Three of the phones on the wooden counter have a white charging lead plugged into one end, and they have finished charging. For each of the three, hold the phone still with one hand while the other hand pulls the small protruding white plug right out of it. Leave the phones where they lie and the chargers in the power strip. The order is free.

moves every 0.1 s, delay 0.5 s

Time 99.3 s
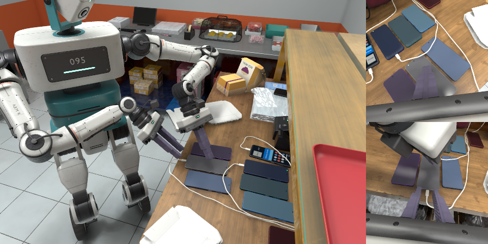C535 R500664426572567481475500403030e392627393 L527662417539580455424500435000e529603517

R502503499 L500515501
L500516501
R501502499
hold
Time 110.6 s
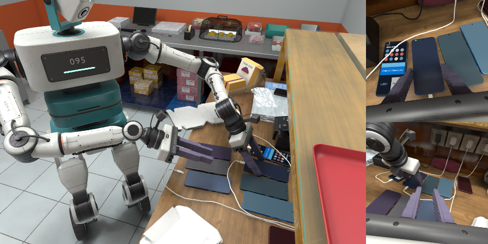C535 R525644401593536496495500400030e389618385 L575670416554581476459500409073e528611506

L477467493500491499500
L472467484500489499500
L470474474500487500500
L470482468500487500500
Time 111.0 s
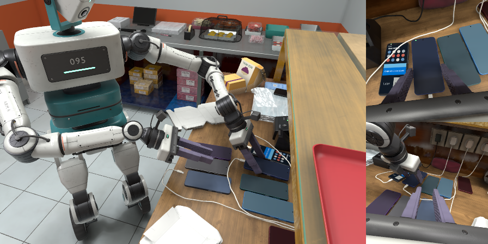C535 R525644401593536496495500400030e389618385 L574667416554581477460500408073e529610506

L472490471500488499500
L474497479499490499500
L479501488499492500500
L485503495500495500500
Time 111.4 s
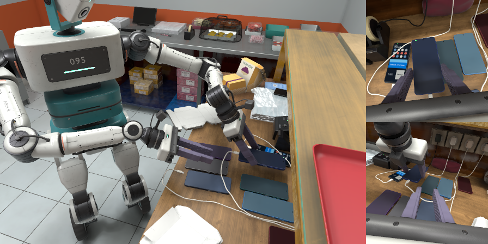C535 R525644401593536496495500400030e389618385 L565653413557581484472500404073e529610498

L492502498500497500500
hold
hold
hold
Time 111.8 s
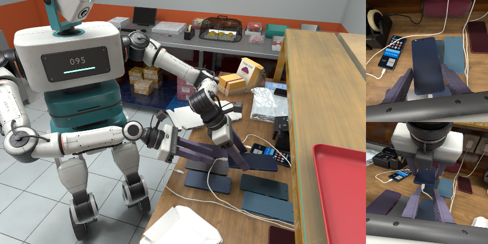C535 R525644401593536496495500400030e389618385 L553648401559581494490500400073e524615476

R508503499
R515506498
R517508499
R515509500
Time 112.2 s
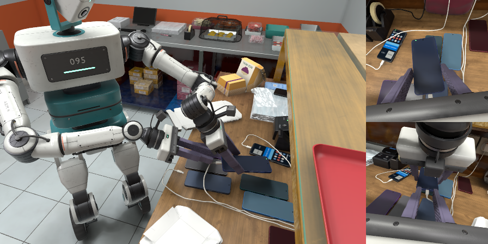C535 R525644401593536496495500400030e389618385 L548649400559581498496500400073e522616472

R510507500
R505504500
hold
R500501500
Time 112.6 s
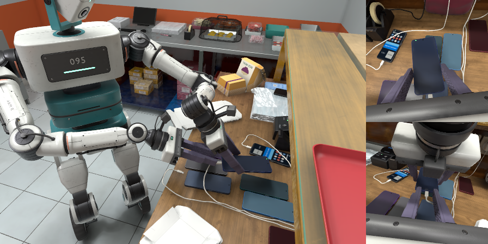C535 R529646401593536496496500400030e392618387 L549649400559581498496500400073e522616472

R500500500500500500470
R500500500
Re501496498
hold
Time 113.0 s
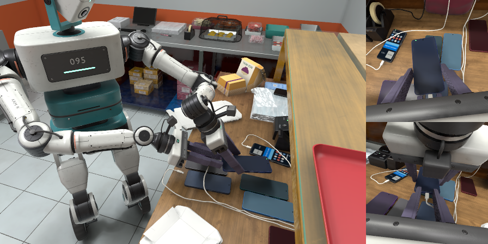C535 R533648401593535496496500400030e396617390 L549649400559581498496500400073e522616472

hold
hold
R499500501
R496500501
R493500501 L500499500
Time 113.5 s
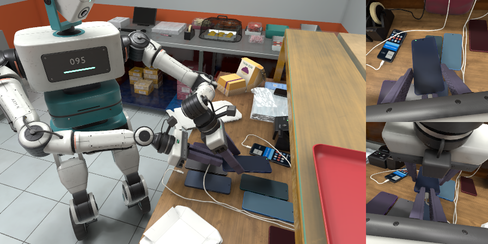C535 R533648400593536496495500400010e396617390 L549649400559581498496500400073e522616472

R489500501
R486500501
R485500501
R489500500
R494500500
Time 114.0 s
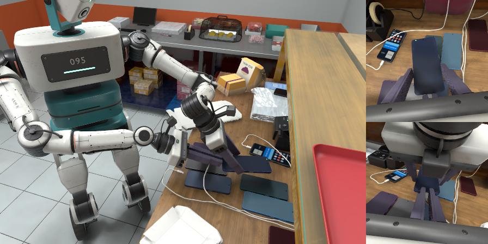C535 R533648400593536496495500400009e396617390 L548649400559581497495500400073e522616472

hold
hold
R500514499499499502500
R501528500500497504500
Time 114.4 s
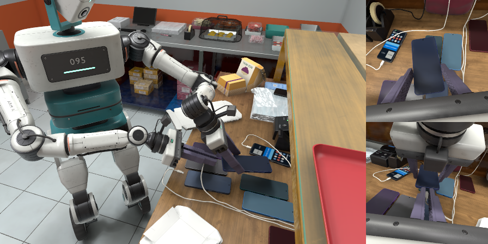C535 R528648401593536496496500400009e391619387 L549649400559581498496500400073e522616472

R501533501500497504500
R501531500500498504500
R500526500500498504500
R500519500500498503521e507493501 L501500501
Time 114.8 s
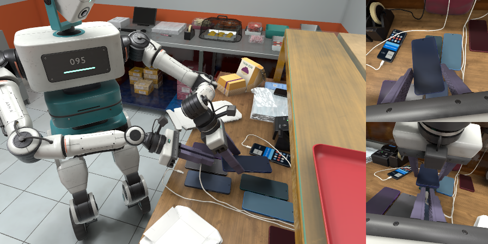C535 R526648401593536496496501400009e390620387 L549649400559581498496500400073e522616472

R500509500 L505503505500503500500
R500502500500500501500 L511508512500506500500
L516513522500508500500
L519516528500511499500
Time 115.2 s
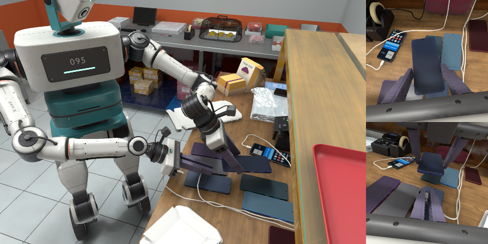C535 R526661401591541499499500400009e392621389 L548649400559581498496500400073e522616472

L520518530500512499500
L521518529500512500500
R499494501500500499500 L526519521500512500500
R498486503 L531519512500511500500
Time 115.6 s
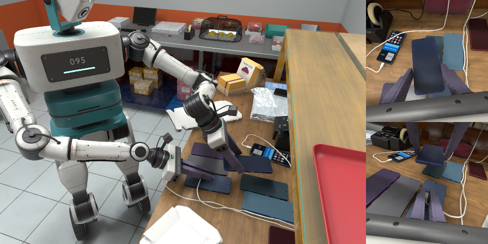C535 R527667401590543501501500400009e394619389 L551651402559581495491500400073e524616477

R496476509500500498500 L529516503500509500500
R494468515500500496500 L523512496500506500500
R492466520500499496500e490503494 L515510494500503499500
R491468520500499496500e493500494 L509510495
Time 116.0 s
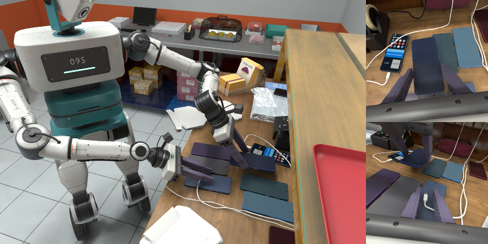C535 R527666401590544501501500400030e394619389 L560659415557581484474500404073e528613500

R492472518500500497500 L505508498
R494479514500500498500 L502505500500500500510
R497488508 L500502500500500500507
hold
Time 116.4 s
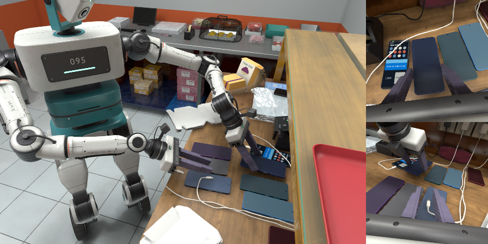C535 R525657405592540501501500400030e391620387 L572666417554581477460500408073e529609507

hold
L499500500
hold
hold
